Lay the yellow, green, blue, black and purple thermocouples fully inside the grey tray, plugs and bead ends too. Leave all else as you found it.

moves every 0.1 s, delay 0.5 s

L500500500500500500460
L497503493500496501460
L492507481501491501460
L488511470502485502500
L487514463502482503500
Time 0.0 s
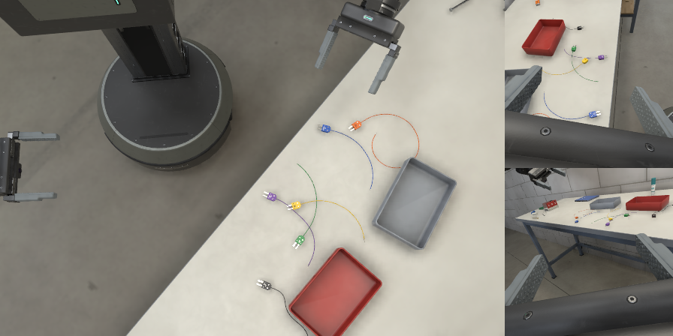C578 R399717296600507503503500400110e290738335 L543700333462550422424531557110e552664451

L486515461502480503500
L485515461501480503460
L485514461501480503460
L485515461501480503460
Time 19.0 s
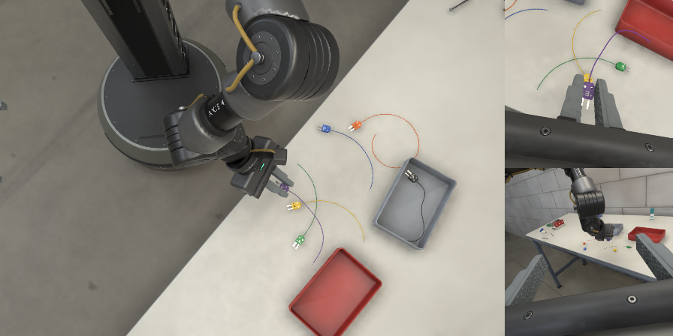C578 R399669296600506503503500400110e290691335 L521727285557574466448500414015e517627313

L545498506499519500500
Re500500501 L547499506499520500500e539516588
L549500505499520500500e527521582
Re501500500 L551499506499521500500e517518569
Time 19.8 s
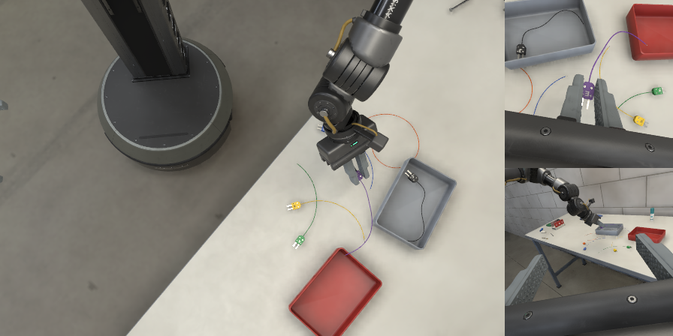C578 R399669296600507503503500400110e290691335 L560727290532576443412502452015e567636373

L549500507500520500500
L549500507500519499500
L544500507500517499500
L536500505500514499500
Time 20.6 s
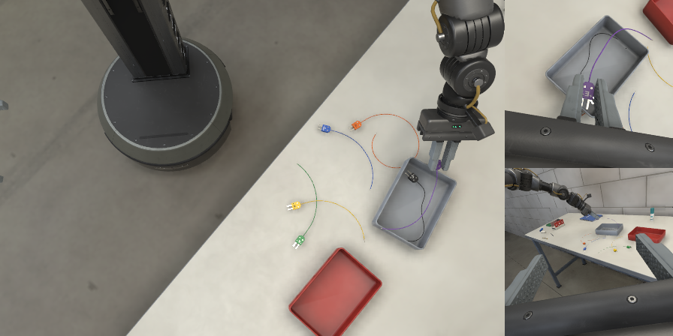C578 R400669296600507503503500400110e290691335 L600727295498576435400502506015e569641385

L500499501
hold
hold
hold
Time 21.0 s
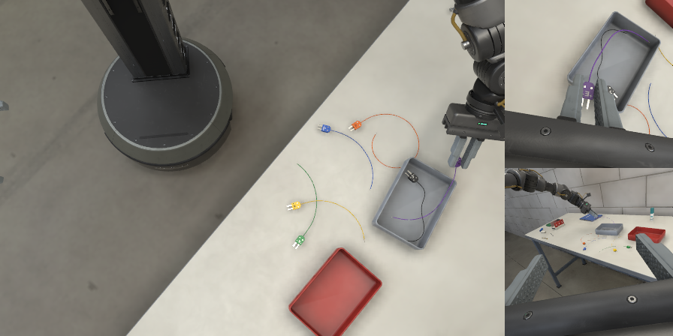C578 R399669296600507503503500400110e290691335 L606727296492576435401502515015e568642380

hold
hold
hold
L500513500501500499500
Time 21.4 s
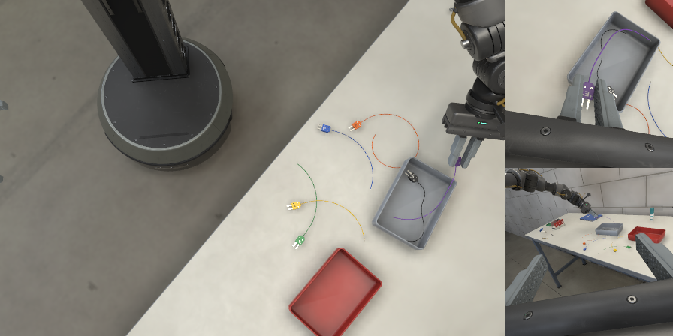C578 R399669296600507503503500400110e290691335 L606727296492576435401502515015e568642381

L499527499502500498500
L496536495502500498500
L494534489502500498500
L489523481
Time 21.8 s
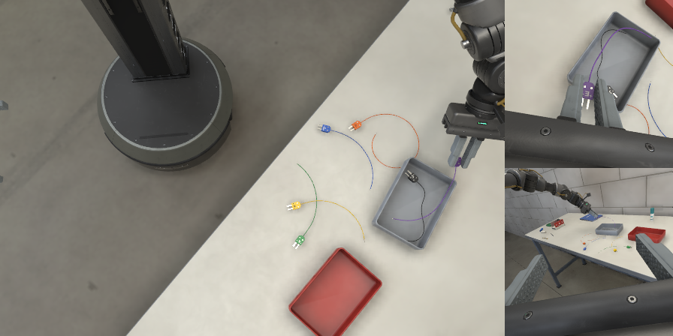C578 R399669296600507503503500400110e290691335 L606727296492576435401502515015e568642381

L485512475
L487511479501500500500
L491518487502500502500
L497523495502499503500
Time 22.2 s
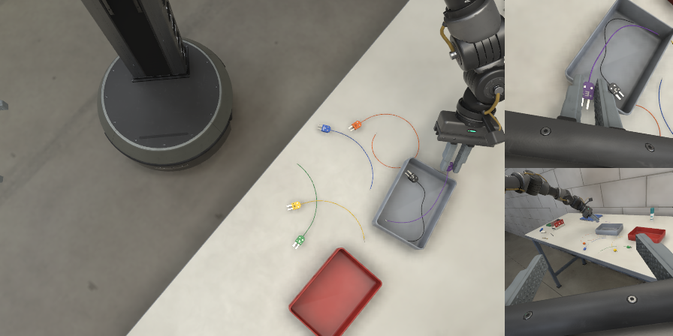C578 R399669296600507503503500400110e290691335 L605739294493578437401504515015e566650374

L500524498502499503500
L501515500
L499506501501500501500
L499499501
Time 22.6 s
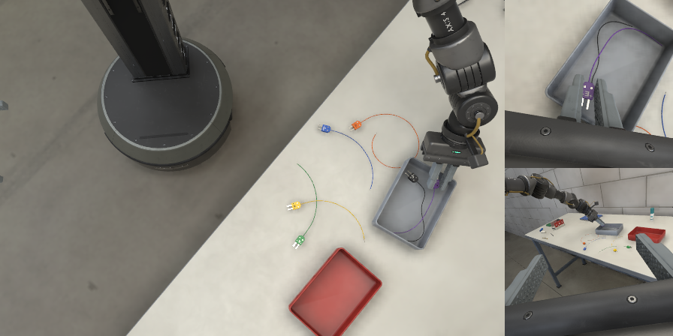C578 R399669296600507503503500400110e290691335 L600745286493579439401503515015e562655365

hold
hold
L501500500
hold
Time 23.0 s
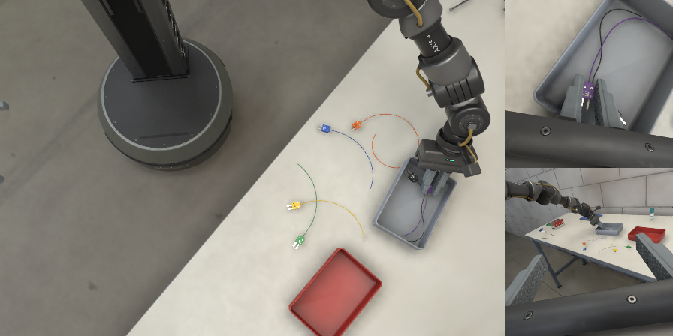C578 R400669296600507503503500400110e290691335 L600752285491580440401500515015e558663361

hold
hold
L499500500500500500511
hold
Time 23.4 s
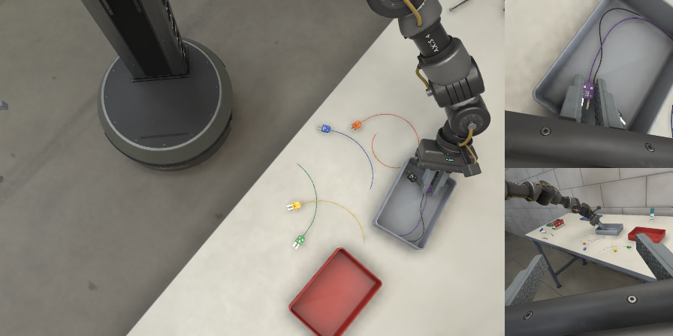C578 R399669296600507503503500400110e290691335 L600752285491580441401499515015e558663361

L500500500
hold
hold
hold
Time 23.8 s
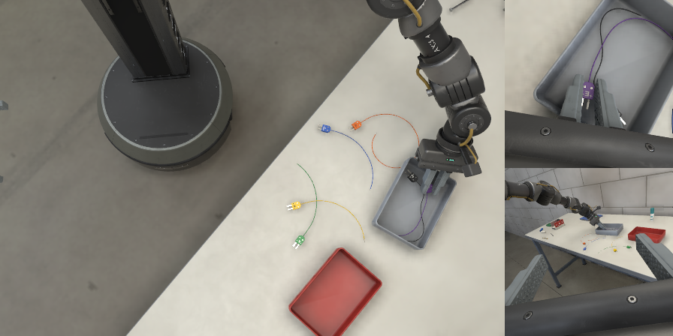C578 R399669296600507503503500400110e290691335 L599752285491580441401499515018e558663361

L500486500499500500500
L499472501498499500500
L493464507496495500500
L483467513496490501500
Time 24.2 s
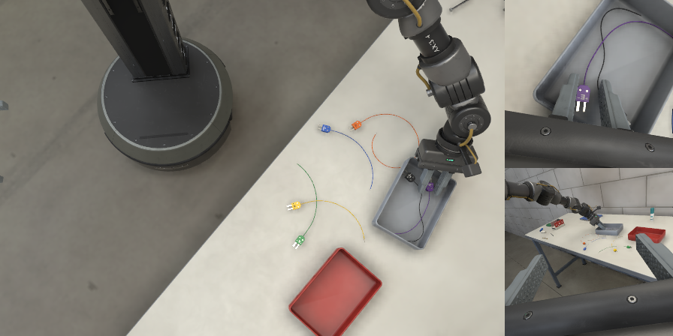C578 R399669296600507503503500400110e290691335 L599752285491580441401499515026e558663361

L476479518496485501500
L471491520496483500500
L469499521496481500500
L470499520496481500500
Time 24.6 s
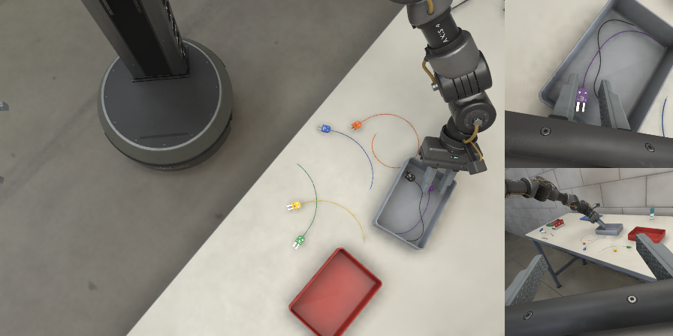C578 R399669296600507503503500400110e290691335 L599743286493578438401500512026e563652368

L470499521496481500500
L470499522496481499500
L470500522497481499500
L470500522497481499500
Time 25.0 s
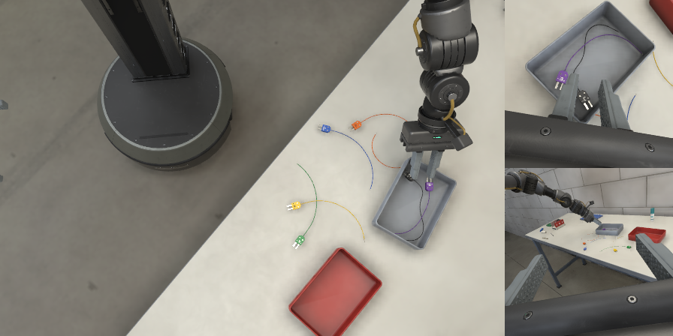C578 R399669296600507503503500400110e290691335 L588737294508574434401500488026e569644386

L470500522497480498500
L471500522497480498500
L471499521497481498500
L472499520497482498500
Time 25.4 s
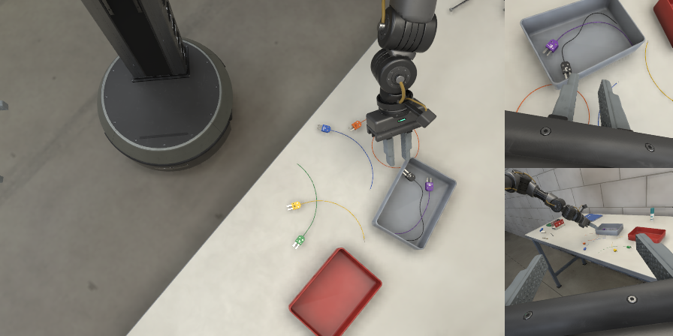C578 R399669296600507503503500400110e290691335 L576737303527571435408500462026e569643393

L479500516498486498500
L488500509499491498500
L492501506500494499500
L493501505500495499500
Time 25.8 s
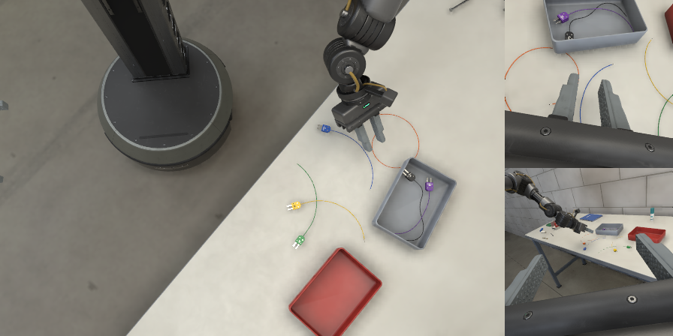C578 R399669296600507503503500400110e290691335 L563737312546567442422499438026e569645390

L492500506499496499500
L491500505499496499500e498511499
L491500505499496499500e497518508
L491502508499494499500e495525512
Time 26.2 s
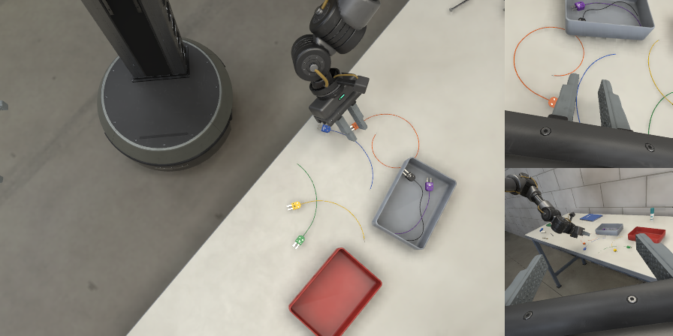C578 R399669296600507503503500400110e290691335 L557737317556565448432499426026e568649385

L485505514499488498500e492533503
L477510518499484497500e488539492
L475518519499484498500
L481519513498488498500
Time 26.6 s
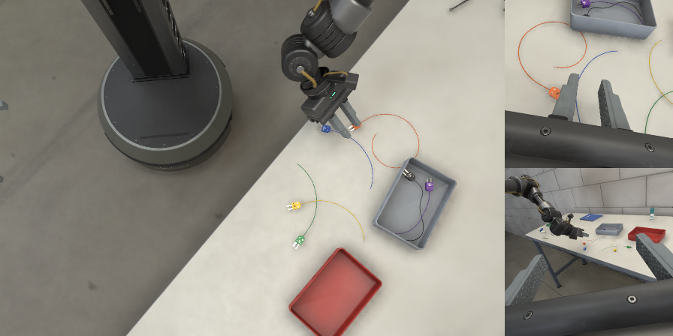C578 R399669296600507503503500400110e290691334 L553737319560564451437499422026e567653385

L490513507499493498500
L496505503500497499500
L500501501
hold
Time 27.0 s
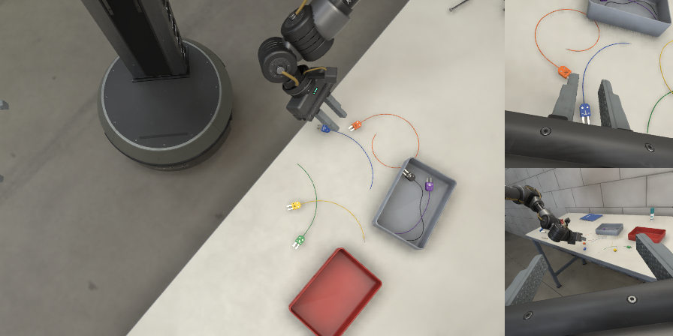C578 R399669296600507503503500400110e290691335 L545741326569561462452500412026e563667383

hold
hold
Le499506508
Le498510514
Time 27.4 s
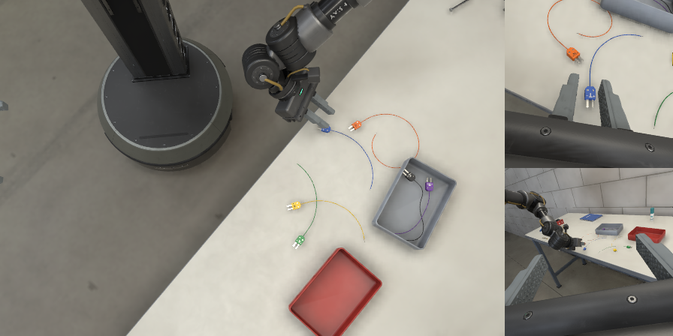C578 R399669296600507503503500400110e290691335 L543744328573560466458499409026e561672381

Le497511515
Le496511513
Le496512513
Le495512513
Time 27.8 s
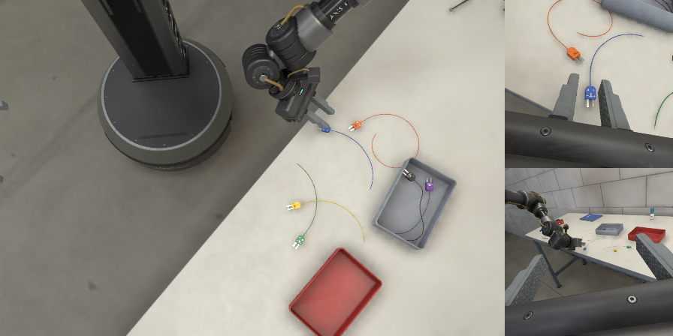C578 R399669296600507503503500400110e290691335 L543744327573560466458499409026e561673382

Le495512513
Le494513513
Le493514512
hold
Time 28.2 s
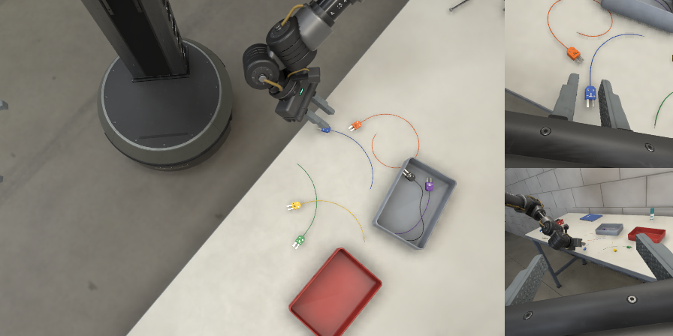C578 R399669296600507503503500400110e290691335 L543744327572560466458499409026e559678388

hold
hold
hold
L503509496500493500506
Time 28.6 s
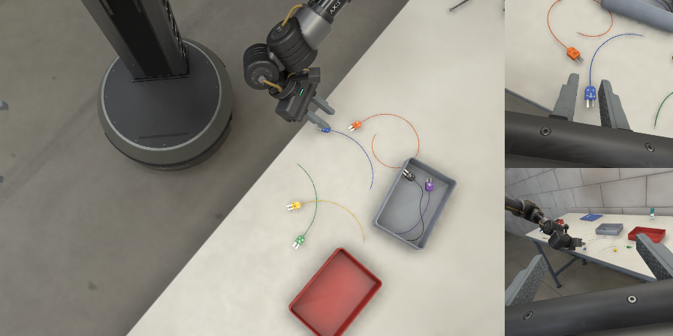C578 R399669296600507503503500400110e290691335 L543744327572560466458499409026e557683393

L505518493500487500500
L504522493500488500500
L503519496500493500500
L501511499
L500504500
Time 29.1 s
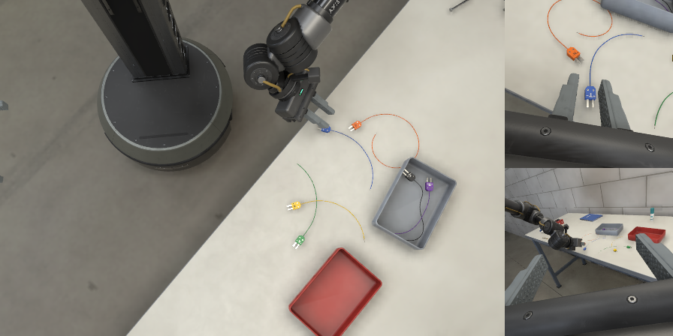C578 R399669296600507503503500400110e290691335 L543745327573560467459499409026e555685393

hold
hold
hold
L500500500500500500468
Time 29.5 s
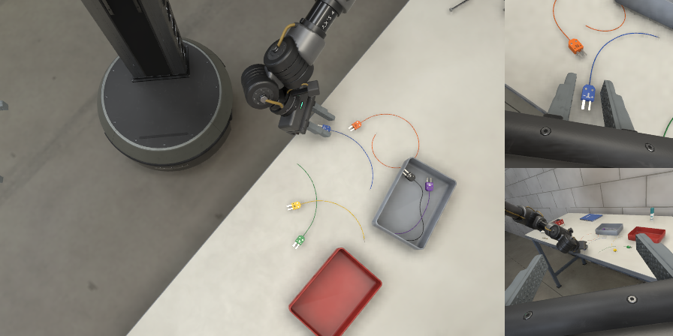C578 R399669296600507503503500400110e290691335 L545753325577560478472500404032e550692391

hold
hold
hold
hold
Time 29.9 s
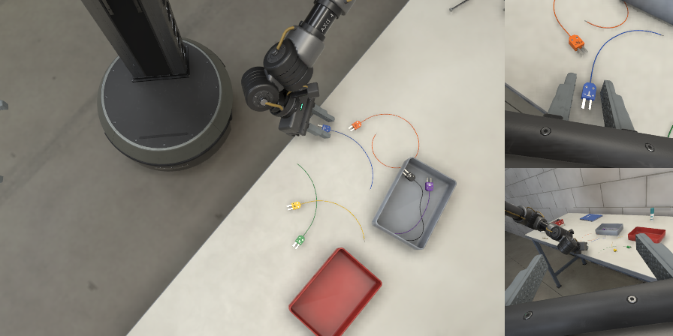C578 R399669296600507503503500400110e290691335 L545753325577560477472499404032e550692390

hold
L500493500
L500481500
L500466500
L501454500
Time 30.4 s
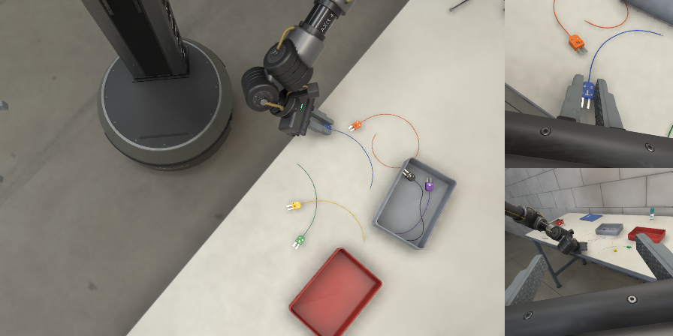C578 R399669296600507503503500400110e290691335 L545753325577560477472499404015e550692390

L506450498500504499500
L514454494500509499500
L523465490500514500500
L528480488501517500500
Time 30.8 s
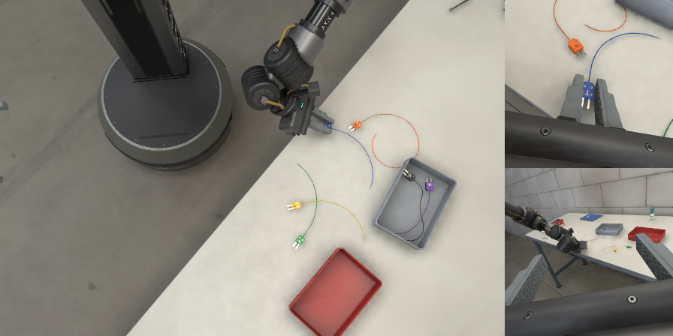C578 R399669296600507503503500400110e290691335 L545748325576560477472499404015e551692393

L530491487501519500500
L527497487500519500500
L526499486499518500500e494501535
L526499487500518500500e483520538
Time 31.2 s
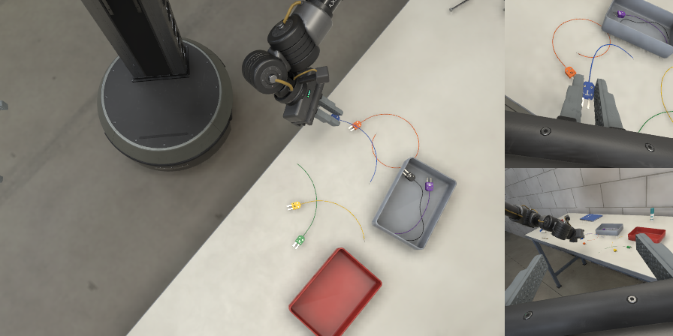C578 R399669296600507503503500400110e290691335 L548729323574560471464500407015e556684401

L529500490500517500500e490508530
L531498489500518500500e505482515
L529503489501518500500e509476509
L530501488501519500500e510475504
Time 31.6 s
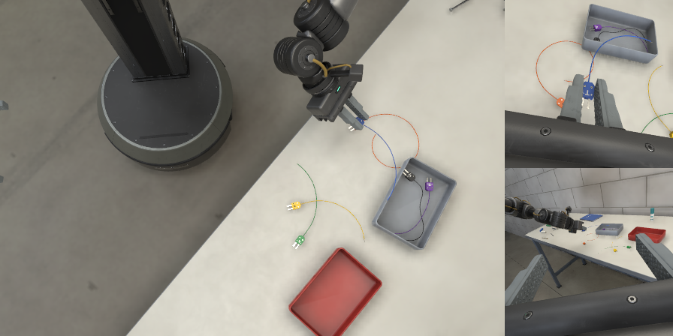C578 R399669296600507503503500400110e290691335 L560726318565561454442501419015e559676412

L529500488501519500500
L529500488500519500500
L529501488500519500500
L529501488501519500500
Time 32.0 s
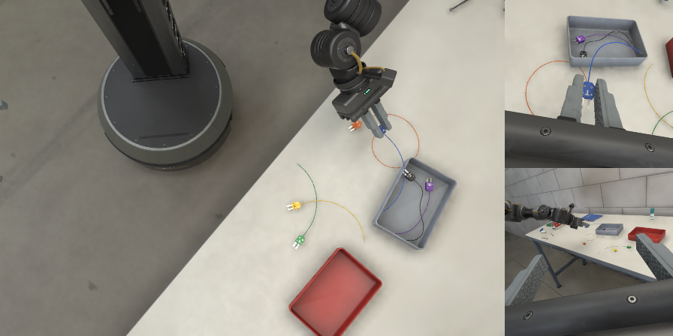C578 R399669296600507503503500400110e290691335 L571726313551561439423501436015e559673420

L529500487501519500500
L529500487501519500500
L528500488500519500500
L525500490500517500500
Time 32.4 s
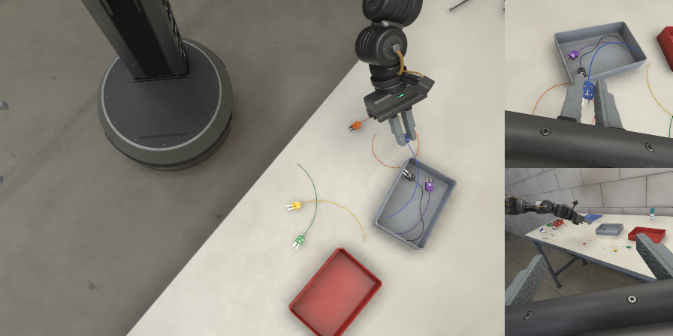C578 R399669296600507503503500400110e290691335 L584726308533561429409502459015e562665419

L522499492500514500500
L514499495500509500500
hold
L500500500
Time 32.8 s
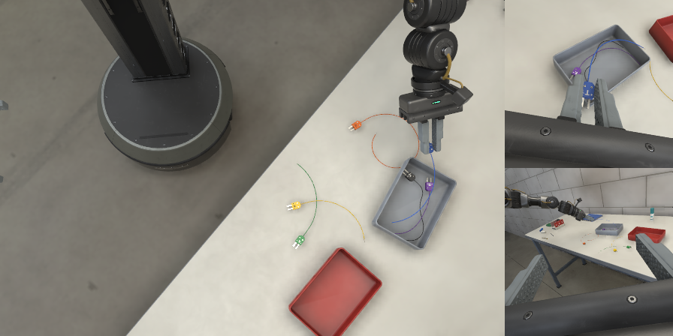C578 R399669296600507503503500400110e290691335 L596727302513562423401502485015e566658409

hold
hold
hold
hold
